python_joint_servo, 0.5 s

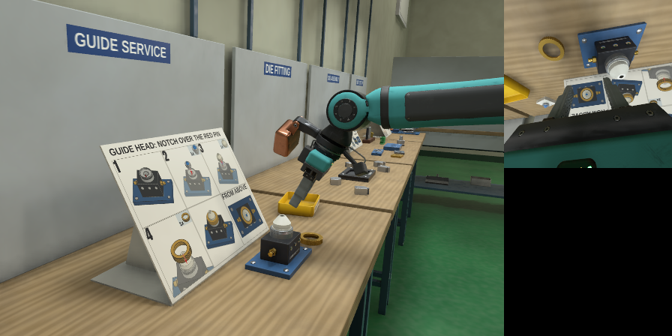R joints -17 -22 118 3 57 -7, 508 144 130, 41 17 -90, -38 92 0, 56. Camera 5 847 368, 67 -72 -20, -73 -68 3
arm.servo_j([-0.291, -0.381, 2.066, 0.051, 0.998, -0.119])
arm.gripper.move(0.056)

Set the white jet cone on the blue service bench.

arm.servo_j([-0.451, -0.437, 2.161, -0.002, 0.689, 0.001])
